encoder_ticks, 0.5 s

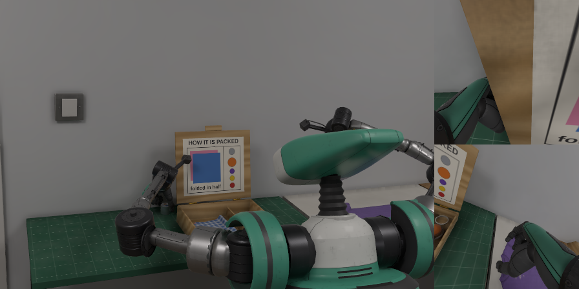R joints 152 57 -96 114 -95 94 -109, 542 -206 992, 1 1 -100, 96 -29 1, 31, tips 15 15 124, 15 78 125, 6 43 74, -10 40 66, -22 39 60. L joints 103 48 -74 81 61 -60 69, 759 238 808, 17 -38 -91, -90 -43 0, 31, tips 15 -15 124, 15 -79 125, 7 -43 74, -10 -40 66, -21 -39 60. Torso joints 76. Base. Camera -776 644 1502, 90 -34 -28, -33 -94 8
3782,2694,951,3343,972,3123,806,31,15,15,124,15,78,125,6,43,74,-10,40,66,-22,39,60,3217,2597,1209,2964,2743,1365,2831,31,15,-15,124,15,-79,125,7,-43,74,-10,-40,66,-21,-39,60,76,0,0,2048

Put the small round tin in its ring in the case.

3782,2694,952,3343,972,3123,806,31,15,15,124,15,79,126,6,44,74,-10,40,65,-22,40,59,3217,2597,1209,2965,2743,1364,2832,21,15,-22,124,15,-71,125,7,-43,74,-10,-40,66,-21,-40,60,76,0,0,2048
